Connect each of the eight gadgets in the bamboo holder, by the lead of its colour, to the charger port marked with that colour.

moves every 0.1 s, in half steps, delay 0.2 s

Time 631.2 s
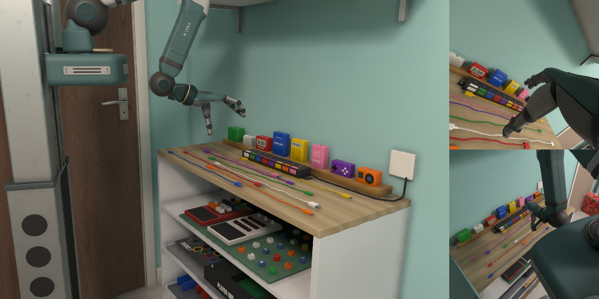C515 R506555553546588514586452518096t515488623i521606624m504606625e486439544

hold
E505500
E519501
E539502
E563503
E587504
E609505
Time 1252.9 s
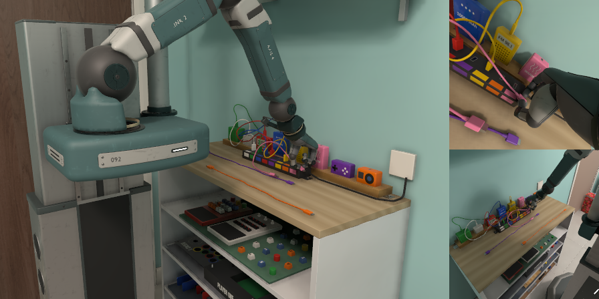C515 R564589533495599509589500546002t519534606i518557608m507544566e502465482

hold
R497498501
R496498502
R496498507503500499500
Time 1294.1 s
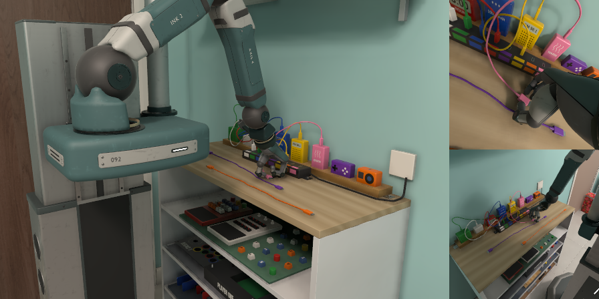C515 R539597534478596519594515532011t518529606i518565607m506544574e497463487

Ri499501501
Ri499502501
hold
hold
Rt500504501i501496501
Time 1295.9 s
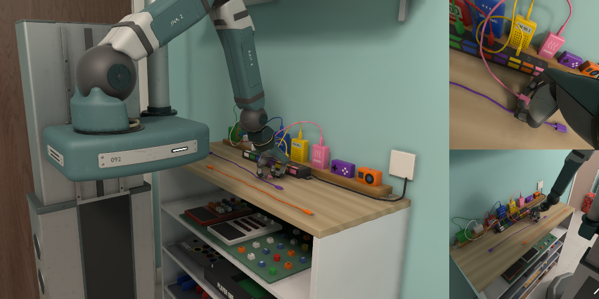C515 R539597534479595523595514528004t518533606i518560608m506544568e497463487

R500490500m500500497
R500484500m500500497
R498482499t500502499i500497499m500501498
R499484502m500501500
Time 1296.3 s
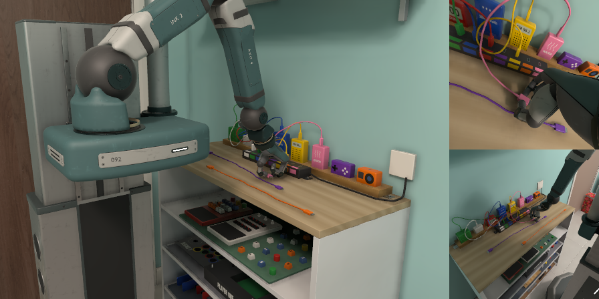C515 R539595534479595523595514528004t518533606i518560608m506544564e496462486

hold
R500498500m500500501
hold
hold
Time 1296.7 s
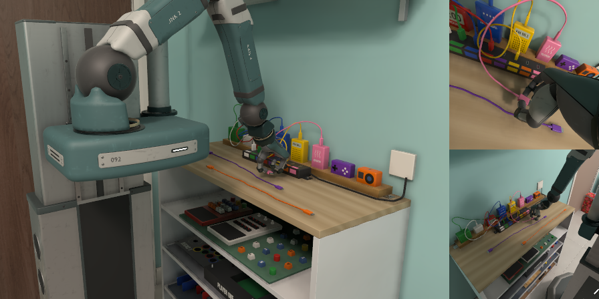C515 R539593534479595523595514528005t518533607i518560608m506545564e495460486

hold
R507462500499498497500
R520428499498496496500
R548430496495490490500
R574454493492484483500
R587474495489480481500
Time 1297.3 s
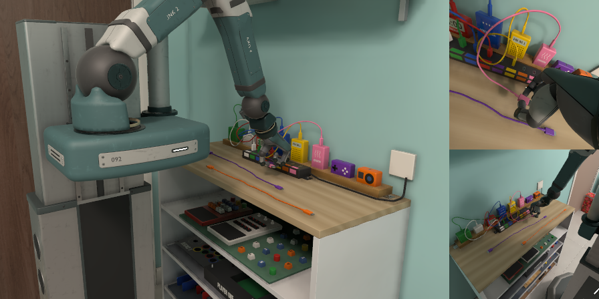C515 R542584534481596521595512530005t518533607i518560608m506545564e492454481

R584488492488480482500i501496498m500500501
R568504492491486485500t500503498m501500500
R549518494493490488500i501495497m500500499
R528528497497494493500i501496498
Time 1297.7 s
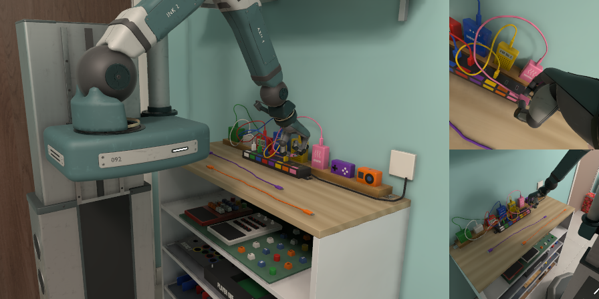C515 R560579532491599511591503542005t518533607i518560608m506545565e497457479

R508532498t500501499i501497498
R499532497
R500528500501500498500i500497498m500500501
R500524500
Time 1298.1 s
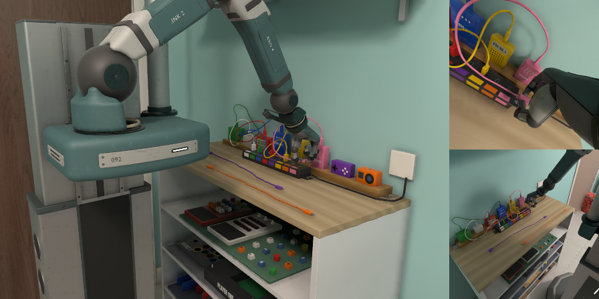C515 R565585532495599509589500546005t518533606i519560608m506545564e501463481

R500516500
R498508499
hold
hold
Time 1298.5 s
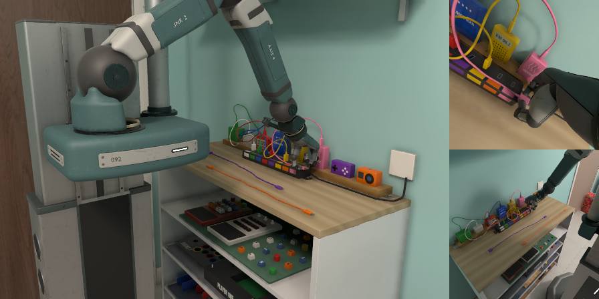C515 R565590532496599509589500546005t518533606i518560607m506545565e503465482

hold
R501504498m500500501
R501508498
R501510498m500499502
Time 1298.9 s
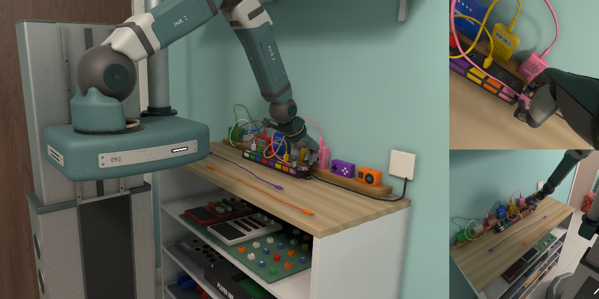C515 R565590532496599509589500546005t518533606i518560607m506545565e503465482

R501510498
R501514498t499501500
R501516498
R503518499m500501499
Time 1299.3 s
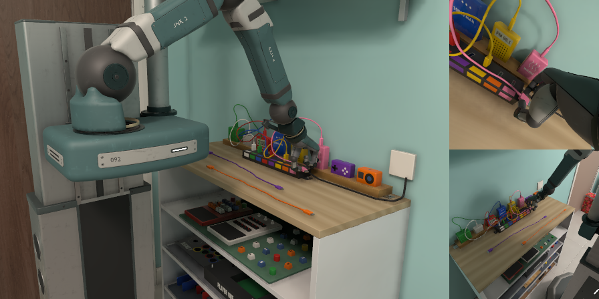C515 R565591532496599509589499545004t518533605i518560607m506544566e503466482

R503520499i501495498m500501498
R503520499t500501501i501495499
R503520499
hold
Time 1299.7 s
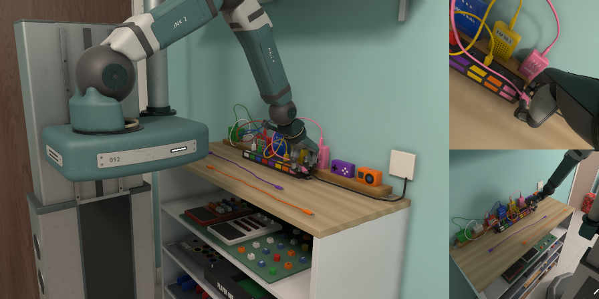C515 R565591532496599510589499545004t518533604i518561607m506545565e503466482

hold
hold
R506514499
R506510499
R506506499
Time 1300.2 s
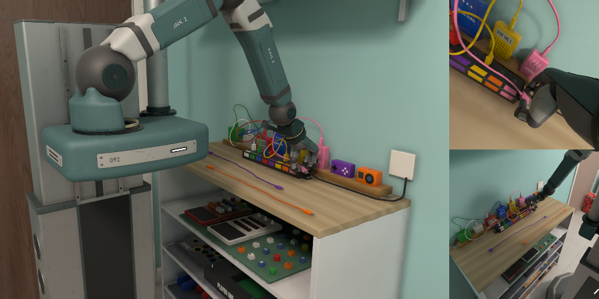C515 R565591532496599510589499545004t518534604i518561608m506545565e503466482

R504502498
R504502498
R505502496
R505504496
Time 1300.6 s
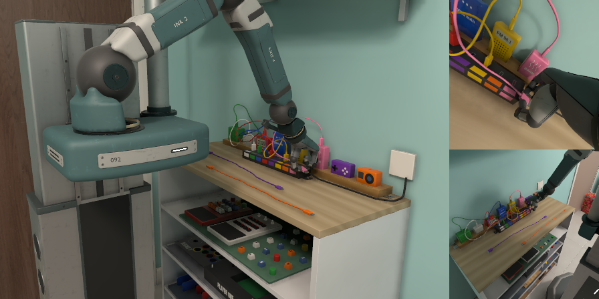C515 R565591532496599509589500545004t518533605i518560608m506545565e503466482

R503508495
R502510497i500497498
R501510498
R500510500i500498499
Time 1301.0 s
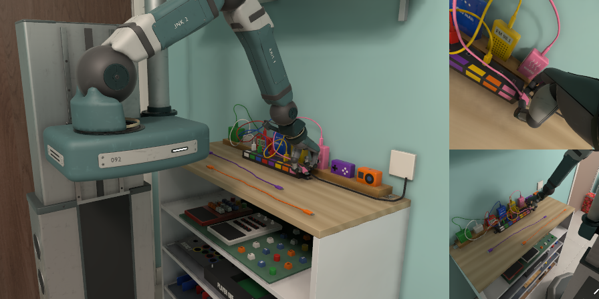C515 R565592531496599509589500545004t518533606i518560608m506545565e504466482

R500510500i500499500m500500501
Rm500499502
hold
Rm500499502
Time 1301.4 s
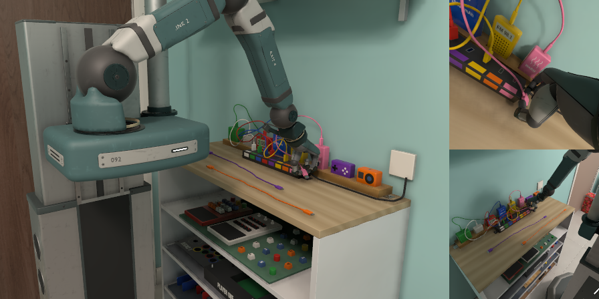C515 R566594531496599509589500545004t518533606i518560608m506544566e504468483

hold
hold
Rt500502498i501497499
R499498497m500501499
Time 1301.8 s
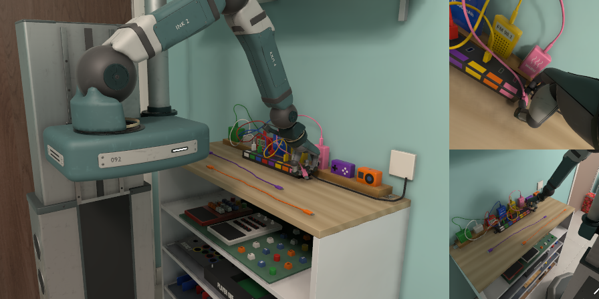C515 R566594531496599509589500545004t518533606i518560608m506543567e504468483

Rt500503498i501496499
R501498498
R501494498m500500499
R502486497498500499500
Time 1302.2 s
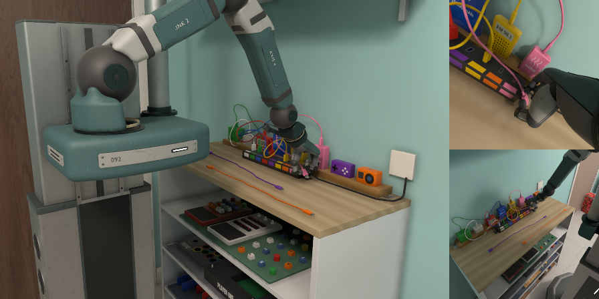C515 R566593531496599509589500545004t518534605i518560609m506544566e504467482

R502478497
R501470498
R498460506500498500500
R496458517501496498500
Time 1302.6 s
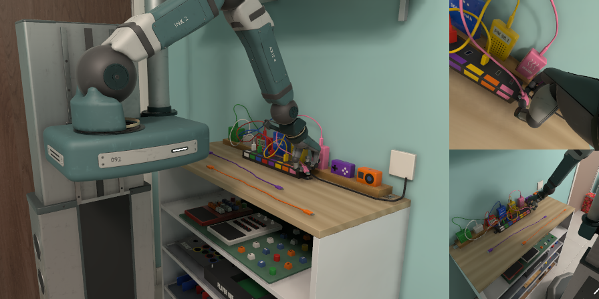C515 R566589531496600509589500546004t518534605i518560609m506544566e503464481

R500474529502494497500
R502496537502492494500
R503508540503492492500
R502510537503494495500
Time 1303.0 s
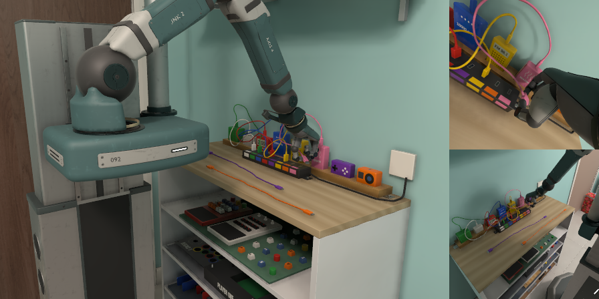C515 R566583536498600509587497549003t518534605i518560609m506544566e500462482

R502504523502496497500
R499502509
hold
hold
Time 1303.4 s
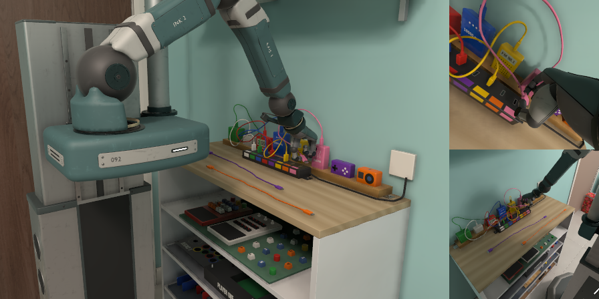C515 R567585541501599511585494552003t518534605i518560609m506544566e501465484

hold
R499500494
R500504471496502502500m500500499
R499510450493506507500t499503499i500495498
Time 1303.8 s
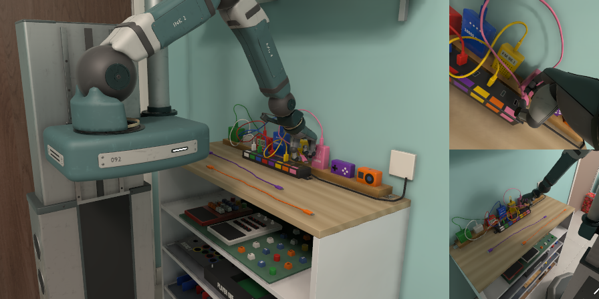C515 R567585541501599511585494552003t518534605i518560609m506544566e501465484

R497516450493506507500
R497522465495502504500m500501499
R496526481
R498524492497498501500
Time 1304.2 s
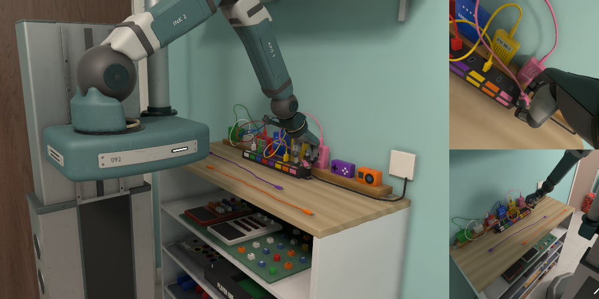C515 R566588532497600506587499550004t517534605i518560609m506544565e502464481

R499518497
R498512499
R497508501
R499508502
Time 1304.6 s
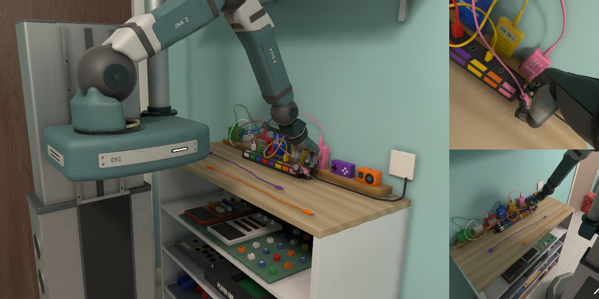C515 R566592531497600505586500550004t517534605i518560609m506545564e504467482

R499508502
R499506502
R498504503
hold
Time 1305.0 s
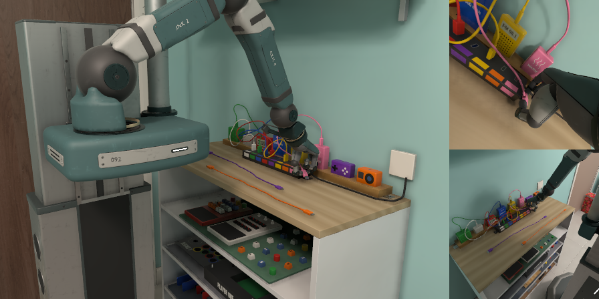C515 R565594531497600505586500550004t517534605i518560609m506545564e504468483

Rt501504498m500500499
Rt501505497
Rt501506497i501494497
Ri501493497
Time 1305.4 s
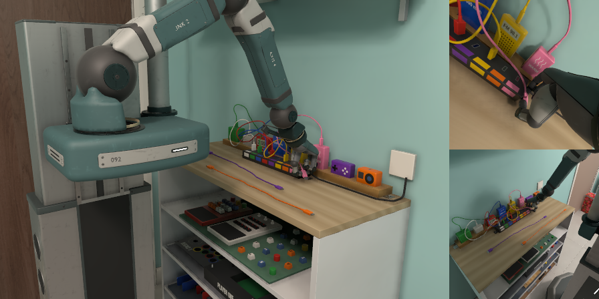C515 R565594531497600505586500550004t517534605i518560609m506545564e504468483

Rt502507496i502492496
Rt502508496i502491496
hold
hold
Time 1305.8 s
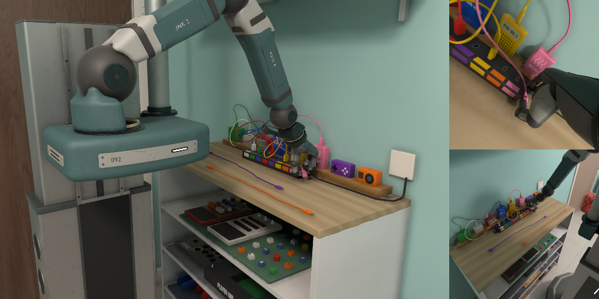C515 R565594531497600505586500550003t518535605i519560609m506545563e504468483

hold
R500502500
R500504500
hold
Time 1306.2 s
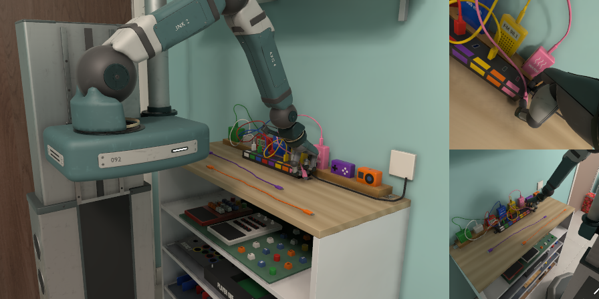C515 R565594531497600505586500550003t518535605i519560609m506545563e504468483

R500504500500500500500
hold
hold
Rt501510495i501489494
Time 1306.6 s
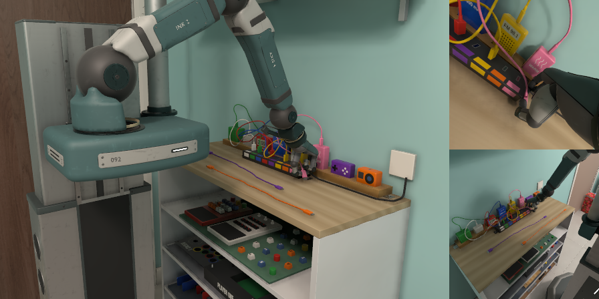C515 R565594531497600506586500550003t518535605i519560609m506545563e504468483

Rt502516491i503483490m500500501
Rt503521487i505478485
Rm500500499
Rt503521488i505477485m500500499
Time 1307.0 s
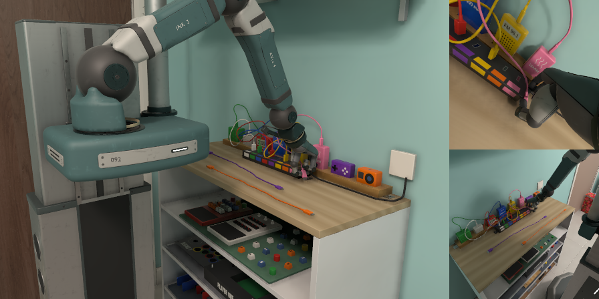C515 R565595531497600506586500550002t518536604i518560608m506545564e504468483

R501500498
hold
R502498497
R501492496
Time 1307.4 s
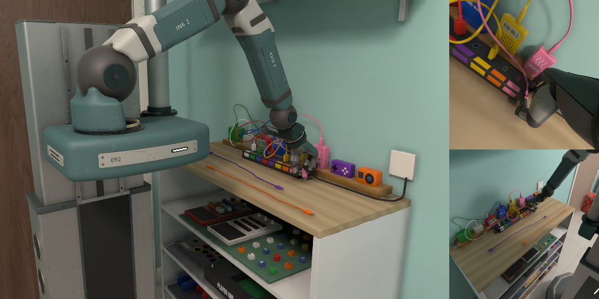C515 R565594531497600506586500550001t518536603i518560609m506545563e504468483

R502486494
R503480495t502517491i504480486m500500499
R502474497t501513494i503483489m500501498
R501462503500500500500t501509497i502487492
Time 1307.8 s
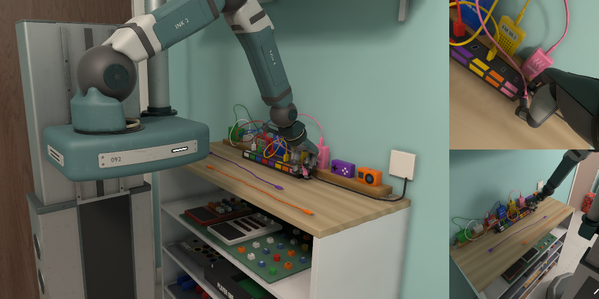C515 R565592531497600505587500550001t518536603i518560609m506545563e503466482

R498454511503500499500t501508497i502488493
R498468525505500496500m500499501
R502486537509500494500
R505498544512500493500
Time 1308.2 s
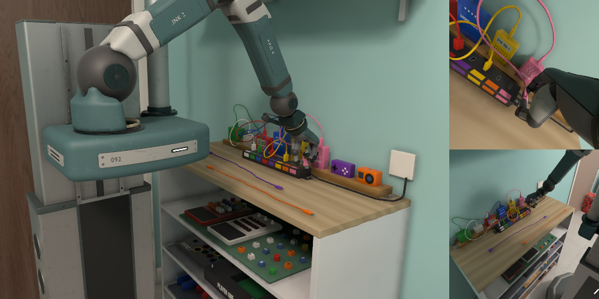C515 R565584533498600507586498550003t518535605i519560609m506546561e500462481

R504502541512500493500
R501502524
hold
hold
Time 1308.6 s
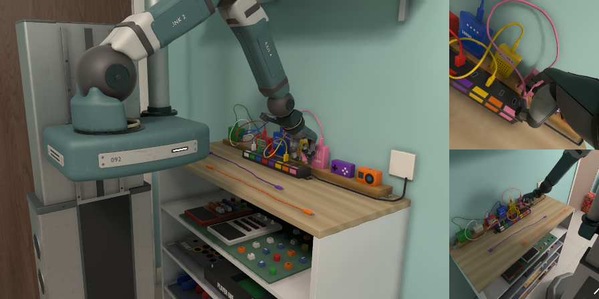C515 R566584541502599514586491550002t517535605i521560609m506545562e500464484

hold
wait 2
R497504505512508500500
R491506511521516501500
R490508512524518504500
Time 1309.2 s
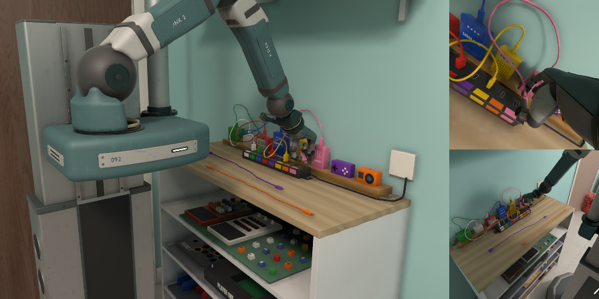C515 R566584542503599517587489547002t517535605i521560609m506545562e500465484

R490508512524518504500
R492508509519514503500
R494508506513508502500
R498508503t503510496i500488492
